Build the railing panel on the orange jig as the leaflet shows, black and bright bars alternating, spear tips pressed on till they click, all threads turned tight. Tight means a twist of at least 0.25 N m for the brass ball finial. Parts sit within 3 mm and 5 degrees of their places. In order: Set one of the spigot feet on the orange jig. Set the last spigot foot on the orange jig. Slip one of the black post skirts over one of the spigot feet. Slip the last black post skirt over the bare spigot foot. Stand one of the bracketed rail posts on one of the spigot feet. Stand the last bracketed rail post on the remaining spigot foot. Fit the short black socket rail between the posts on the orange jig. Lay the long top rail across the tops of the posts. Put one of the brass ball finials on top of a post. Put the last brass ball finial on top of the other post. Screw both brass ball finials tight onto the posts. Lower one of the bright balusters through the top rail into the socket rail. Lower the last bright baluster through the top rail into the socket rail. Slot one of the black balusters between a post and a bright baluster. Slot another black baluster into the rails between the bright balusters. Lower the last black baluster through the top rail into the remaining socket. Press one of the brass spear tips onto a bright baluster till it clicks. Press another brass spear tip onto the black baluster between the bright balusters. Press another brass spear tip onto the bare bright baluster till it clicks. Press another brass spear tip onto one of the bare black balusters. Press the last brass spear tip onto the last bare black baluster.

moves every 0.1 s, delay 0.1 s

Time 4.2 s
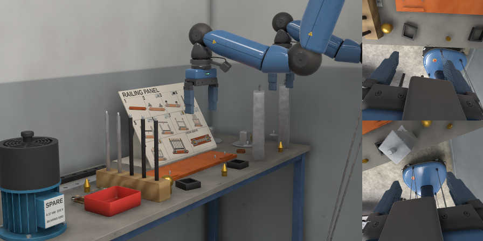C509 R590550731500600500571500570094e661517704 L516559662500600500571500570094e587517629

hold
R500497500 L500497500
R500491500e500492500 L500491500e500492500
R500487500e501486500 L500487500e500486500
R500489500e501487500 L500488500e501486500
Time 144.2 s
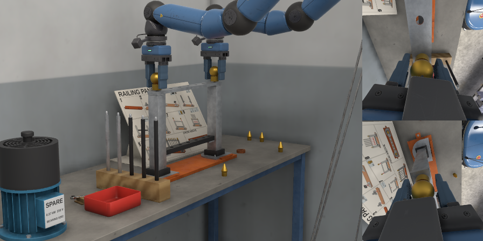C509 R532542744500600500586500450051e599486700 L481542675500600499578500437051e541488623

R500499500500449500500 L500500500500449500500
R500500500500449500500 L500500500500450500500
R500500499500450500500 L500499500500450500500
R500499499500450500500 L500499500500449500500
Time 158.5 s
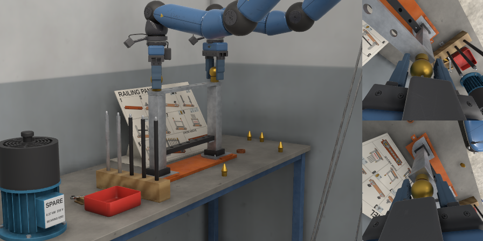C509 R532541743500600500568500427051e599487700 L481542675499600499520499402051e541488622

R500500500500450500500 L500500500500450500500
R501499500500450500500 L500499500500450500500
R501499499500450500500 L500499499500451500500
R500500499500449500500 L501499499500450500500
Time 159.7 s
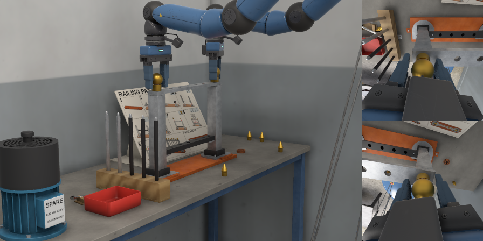C509 R532541743500600499507501600051e599486701 L481542675501600500559500581051e540488623

R500500500501450500460 L501500500500451500460
R500499500501449500460 L500500500500451500460
R500500499500453500460 L500499500500454500460
R500500500500472500500 L500499500500471500460
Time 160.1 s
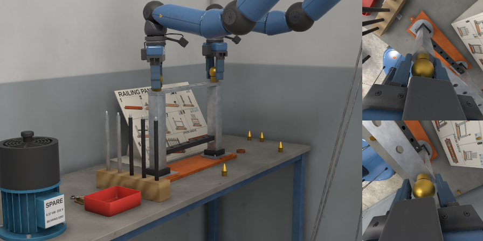C509 R532541743500600500437500578046e599486700 L481542675501600500490500599039e541488622

R501499500500494500460 L500499499500490500490
R501499499500520500490 L500499499500499500490
R501499499500541500490 L500499499500504500490
R501499499500549500490 L500499499500521501500
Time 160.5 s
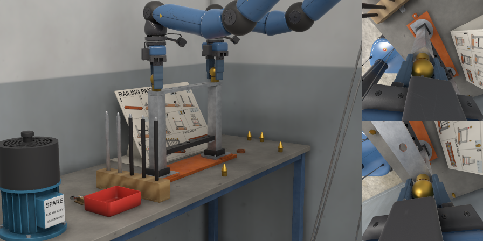C509 R532542743500600500458500591039e599487700 L481542675501600500483500599039e541488622

R501499499500550500500 L500499499500540500500
R501499499500550500500 L500499499500549500500
R500499499500550500500 L500499499500550500500
R500499499500550500500 L500499499500550500500
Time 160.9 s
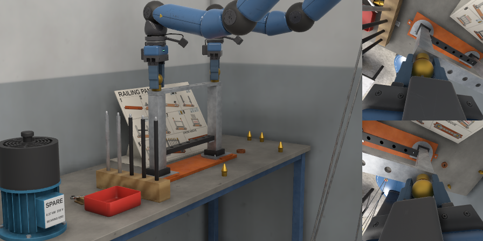C509 R532542743500600500532500595039e599487700 L481542675501600500549500587039e541488622

R500499499500551500500 L500499500500550500500
R501499499500550500500 L500499500500550500500
R501499499500550500500 L500499500500550500500
R500499499500550500500 L500499500500550500500
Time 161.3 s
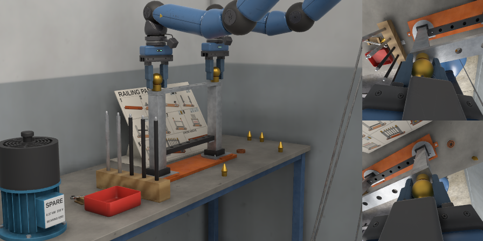C509 R532542744500600500589500545039e599487700 L481542675500600499596500529039e541488623

R500499499500551500500 L501499500500550500500
R500499499500550500500 L501499500500550500500
R500499499500550500500 L501499500500550500500
R501499499500550500500 L501499500500550500500
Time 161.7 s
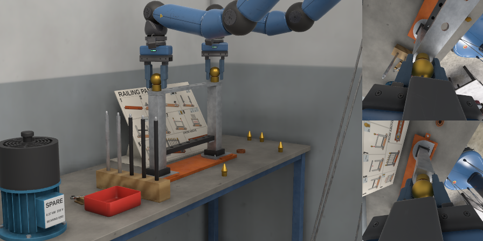C509 R531542744500600500595500470039e599487700 L481542675500600499589500454039e541488622

R501499498500551500500 L501499500500550500500
R501499499500551500500 L501499500500550500500
R501499499500550500500 L501499499500550500500
R501499499500550500500 L501499499500550500500
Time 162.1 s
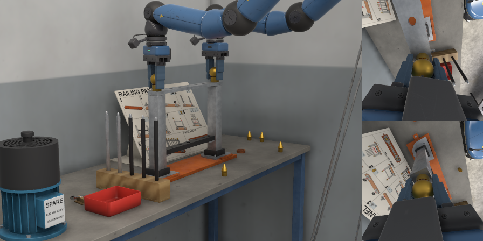C509 R532542744500600500555500417039e599487700 L481542675499600500541500409039e541488622

R501498499500551500500 L501499499500550500500
R501498499500551500500 L501499499500550500500
R501498499500547500500 L501499499500547500500
R500499499500531500490 L501499499500529500500
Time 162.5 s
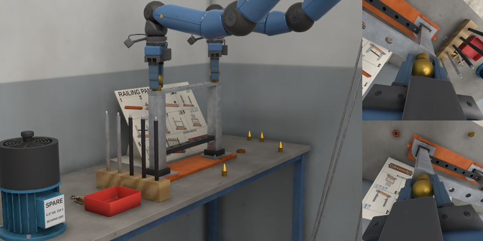C509 R532542744500600500476500403040e599487700 L481542675499600500460500408039e541489622

R500499499500512500490 L501499499500511500500
R501499499500503500490
R501499499500502500500
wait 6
L501498498
hold
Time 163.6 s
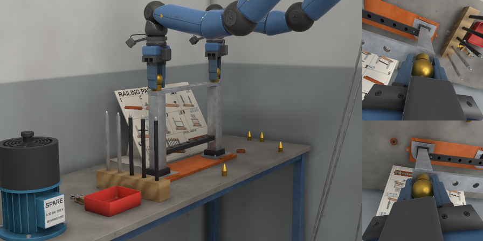C509 R532542744500600500467500406039e599487700 L481542675499600500453500412039e541489622

hold
R501499499500502500517 L501498499500502500517
hold
hold
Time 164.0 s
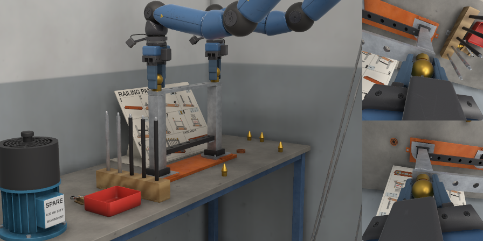C509 R532542743500600500467500406039e599487700 L481542675499600500452500412048e541489622

hold
hold
hold
hold
hold
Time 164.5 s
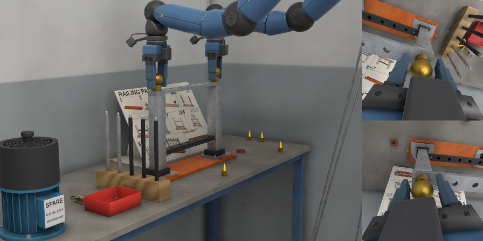C509 R532541743500600500466500406056e599487700 L481542675499600500451500413056e541489622

R500499500
R500499500
R500499501
hold
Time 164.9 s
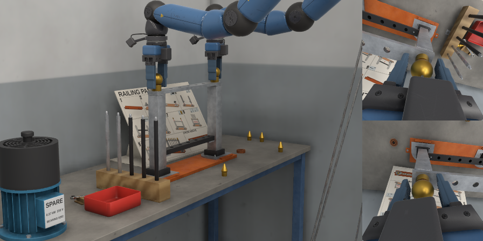C509 R532541743500600500465500406056e599486700 L481542675499600500451500413056e541489622

hold
hold
R500487500 L500486500
R500474499 L500472500500500500480
R501467500 L500464500500499500500
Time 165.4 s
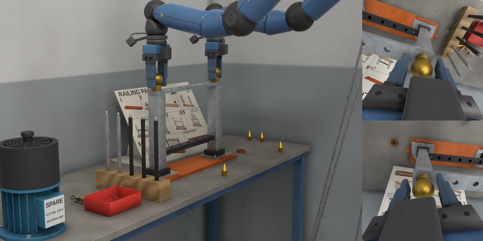C509 R531537744500600500465500406056e599486701 L481537675499600500451500413056e541488622

R502467501500499501500 L500464499499496499500
R505467507501499504500 L498473496499489497500
R509470514502499507500 L496484494498480495500
R511476518503499509500 L494493492498473493500
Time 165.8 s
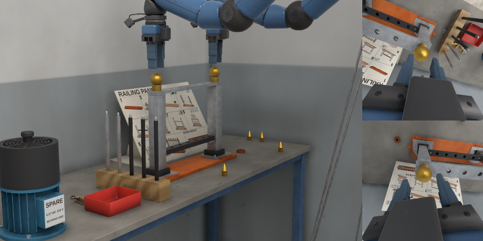C509 R533523746495600502467500406056e600487702 L480525674502600499463500407036e537484624

R511483518503499509500 L493499492499468492500
R507492511502499506500 L492502491500466491500
L492503491500466491500
L493503491502466492500
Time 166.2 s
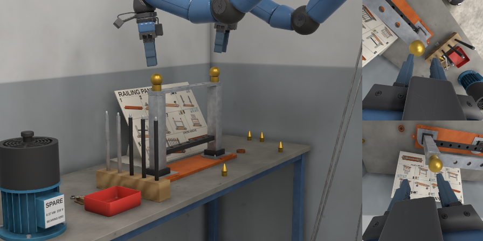C509 R537517752484599505468500405056e605489704 L477524671515599502511500401036e531479622

L493503493503466492500
L493504494504466492500
R501499500 L493504494505466493500
L493505494506466494500
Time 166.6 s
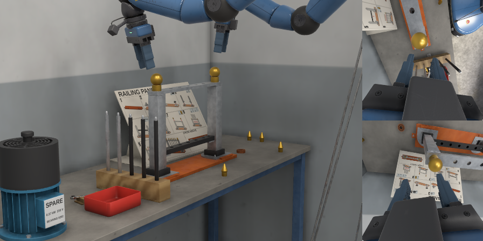C509 R536517752485599505468500405056e604489703 L473526667523596517560500420036e528481616

L493506495507466494500
L492508494508466495500
L490510493508466496500
L488511493508466497500
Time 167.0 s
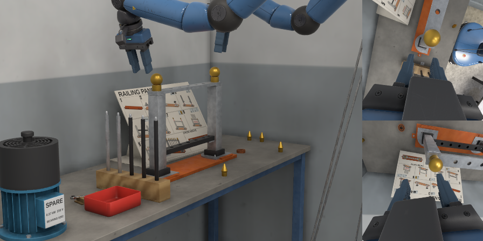C509 R537517752485599505468500405056e605489704 L470529665516591538592500461036e532490607

L486512493508466499500
L485513492508465500500
L484514491508465501500
L482515490508466502500
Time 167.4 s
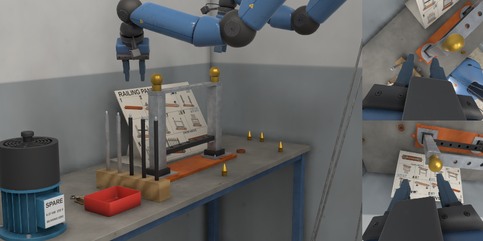C509 R537517752485599505468500405056e604489704 L463535662493585552599500513036e541499600

L482516489508466503500
L482516488507466504500
L482516488506465505500
L481516487505465506500
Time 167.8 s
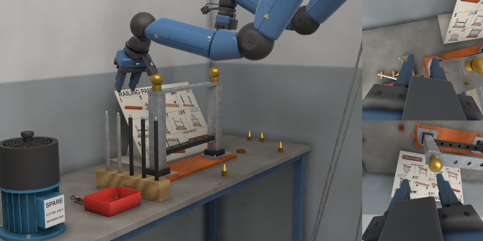C509 R537517752485599505468500405056e605489704 L456541657466579551583499556036e549504597

L482516486504467506500
L485514488503472505500
L489511490502479504500
L494506495501488503500
